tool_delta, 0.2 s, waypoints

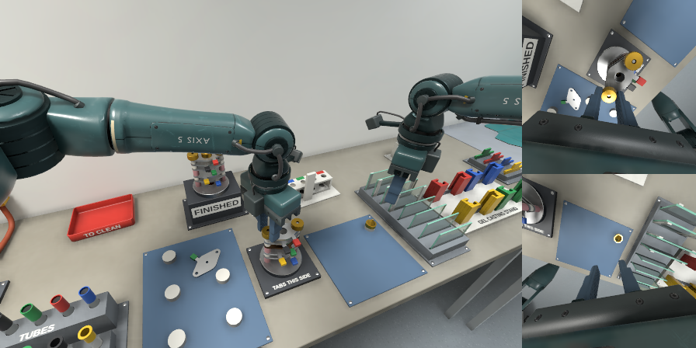R 284 348 397, -1 100 -1, 57 1 82, 35. L 15 384 325, 1 100 0, 64 0 -77, 25. Base. Head 0 37. Camera 505, 0 60 80, 100 0 0

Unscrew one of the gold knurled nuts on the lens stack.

R500500500 L500500500500500499496 B500500500
